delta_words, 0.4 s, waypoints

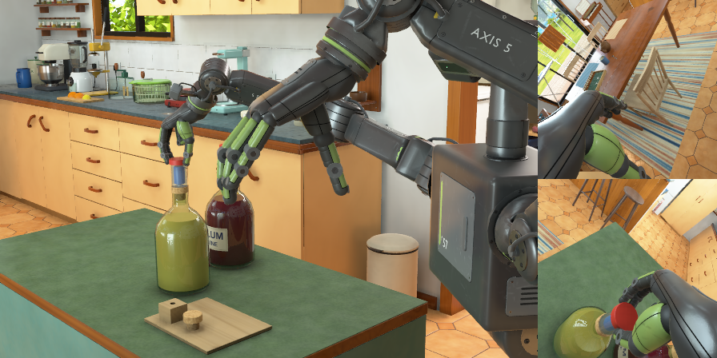R -216 330 1670, -2 100 -1, -79 -1 62, 34, tips 14 21 124, 25 69 125, 6 72 125, -10 43 56, -22 41 51. L 15 180 755, 0 100 0, 100 0 10, 96, tips 15 12 123, 21 -106 124, 4 -106 125, -13 -107 122, -28 -104 102. Base. Camera 643, 0 22 98, 100 2 0

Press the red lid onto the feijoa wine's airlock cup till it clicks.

R up 4 away 3 tipaway 0 close 15t502517496i498492498m500492498r500500500l501500500 L left 1 away 1 B500500500
